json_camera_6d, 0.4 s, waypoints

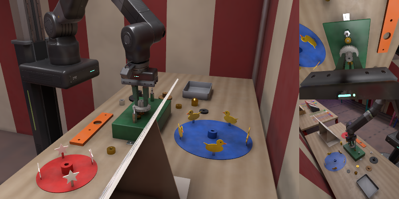R -28 8 847, 5 87 50, -95 -11 28, 22. Base. Camera 426, -1 -93 -38
{"arm": {"position": [-0.028, 0.008, 0.847], "rotation": [-0.297, 0.489, -0.820, -0.954, -0.108, 0.281], "gripper": 0.022}, "base": [0.000, 0.000, 0.000]}

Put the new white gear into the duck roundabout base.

{"arm": {"position": [-0.028, 0.027, 0.854], "rotation": [-0.297, 0.488, -0.821, -0.954, -0.107, 0.281], "gripper": 0.000}, "base": [0.000, 0.001, 0.000]}
